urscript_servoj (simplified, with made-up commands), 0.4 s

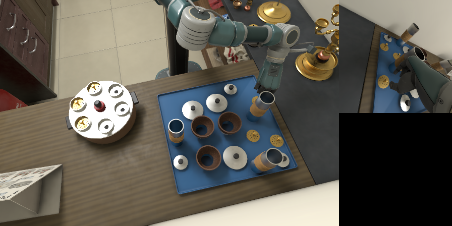R joints 95 0 -108 84 -115 92 -58, 560 105 88, -1 0 -100, 81 -58 -1, 14, tips 15 27 125, 15 67 126, 7 44 74, -10 40 66, -21 39 59. Torso joints 652. Base. Camera 825 -373 811, -41 12 -90, 37 93 -5
servoj([1.6571, 0.0029, -1.8776, 1.4581, -2.0049, 1.6033, -1.0200])
rq_move(219)
set_thumb([0.015, 0.027, 0.125])
set_index([0.015, 0.067, 0.126])
set_middle([0.007, 0.044, 0.074])
set_ring([-0.010, 0.040, 0.066])
set_little([-0.021, 0.039, 0.059])
set_torso([0.652])
set_base([0.000, 0.000, 0.0000])

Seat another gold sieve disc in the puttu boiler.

servoj([1.6281, -0.0024, -1.9004, 1.4476, -2.0297, 1.5790, -1.0040])
rq_move(218)
set_ring([-0.010, 0.041, 0.065])
set_little([-0.021, 0.039, 0.060])
set_base([0.000, 0.000, 0.0006])
